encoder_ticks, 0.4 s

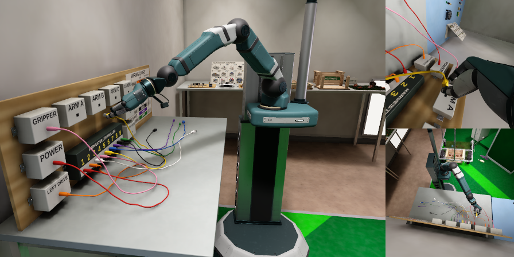R joints 54 39 83 -8 -71, 489 -639 265, -8 -87 -49, 100 -9 -1, 3, tips 15 33 125, 16 58 126, 7 44 63. Torso joints 635. Base. Camera 1332 -314 491, -95 -6 -31, -5 100 -1
2664,2494,2988,1952,1235,3,15,33,125,16,58,126,7,44,63,635,0,0,2048

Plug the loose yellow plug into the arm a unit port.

2678,2610,2778,2041,1234,0,16,49,119,18,41,119,7,44,63,635,0,0,2048
